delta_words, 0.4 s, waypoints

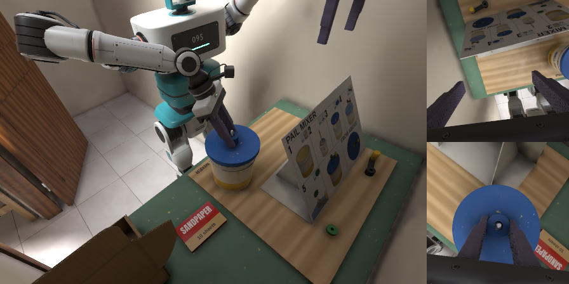R 25 455 478, 41 91 -11, -27 0 -96, 39. L 330 223 640, 0 100 0, -78 0 -62, 128. Camera 657, -5 70 71, 100 7 0

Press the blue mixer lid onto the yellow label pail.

R left 1 down 24 close 10 L right 0
